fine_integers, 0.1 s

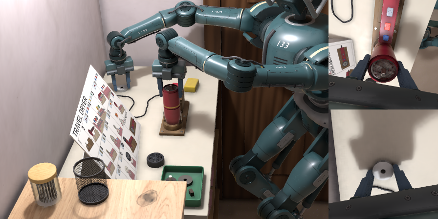R 611 -380 17, 0 0 -100, -100 2 0, 44. L 498 -32 148, 0 -1 -100, -88 48 0, 57. Base. Camera 914 1492 1077, -21 -82 -53, -96 29 -7
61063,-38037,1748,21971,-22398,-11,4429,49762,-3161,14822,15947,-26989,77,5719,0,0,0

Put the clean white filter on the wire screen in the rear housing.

61051,-37990,1766,21974,-22401,21,3756,49820,-2934,14722,8711,-30145,241,4768,-4,-1,0
